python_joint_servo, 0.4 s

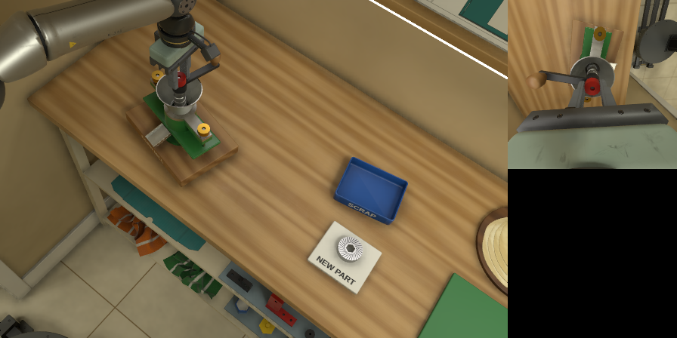R joints -17 56 -43 51 34 84 73, 716 -2 228, 0 0 -100, -100 -3 0, 27. Torso joints 580. Base. Camera 228 -472 1052, 44 23 -87, 60 -79 10
arm.servo_j([-0.295, 0.970, -0.743, 0.890, 0.596, 1.459, 1.274])
arm.gripper.move(0.027)
torso.move(0.580)
base.move(0.000, 0.000, 0.000)

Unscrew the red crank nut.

arm.servo_j([-0.236, 0.925, -0.566, 0.901, 0.444, 1.417, 0.415])
arm.gripper.move(0.000)
